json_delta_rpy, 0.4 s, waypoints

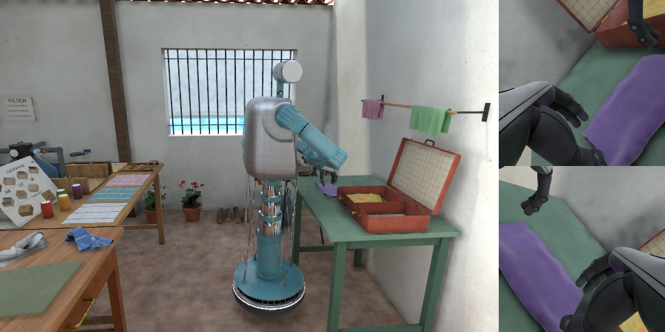R 363 41 87, 15 3 -99, 96 24 15, 45, tips 15 17 124, 21 77 125, 4 77 125. L 379 226 86, 14 -2 -99, -96 23 -15, 45, tips 15 -17 124, 21 -77 126, 4 -77 125. Base. Camera -260 -1624 682, 8 96 -27, 100 -8 0

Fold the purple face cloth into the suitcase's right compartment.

{"right": {"position": {"x": 5.5, "y": 13.6, "z": 21.1}, "rotation": {"roll": -0.5, "pitch": 3.1, "yaw": 26.0}, "grip": 0.48, "thumb": {"thumb_x": 0.1, "thumb_y": -0.6, "thumb_z": 0.0}, "index": {"index_x": 0.0, "index_y": 0.2, "index_z": 0.0}, "middle": {"middle_x": 0.0, "middle_y": 0.2, "middle_z": 0.0}}, "left": {"position": {"x": 38.2, "y": 0.1, "z": 21.8}, "rotation": {"roll": 0.4, "pitch": 3.2, "yaw": -26.0}, "grip": 0.48, "thumb": {"thumb_x": 0.1, "thumb_y": 0.6, "thumb_z": 0.0}, "index": {"index_x": 0.0, "index_y": -0.2, "index_z": 0.0}, "middle": {"middle_x": 0.0, "middle_y": -0.2, "middle_z": 0.0}}, "base": {"forward": -0.1, "left": -0.1, "turn_left": 0.0}}
